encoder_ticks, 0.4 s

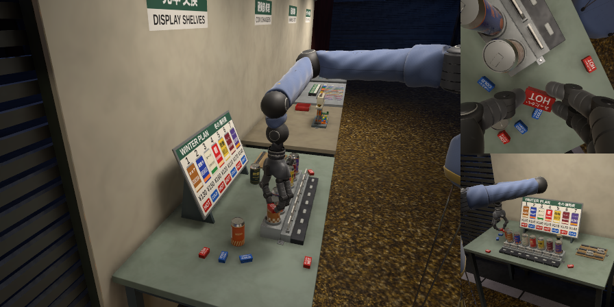R joints 83 72 -96 119 -78 -8 32, 587 -464 187, 2 3 -100, -23 97 3, 32, tips 0 -28 176, 15 21 176, -15 32 179. Torso joints 904. Base. Camera 1082 433 797, -32 -87 -38, -94 35 -1
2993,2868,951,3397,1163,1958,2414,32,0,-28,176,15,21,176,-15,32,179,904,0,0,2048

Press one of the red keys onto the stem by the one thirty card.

2938,2949,918,3514,1231,1884,2702,16,0,-19,174,15,21,176,-15,17,175,905,0,0,2048
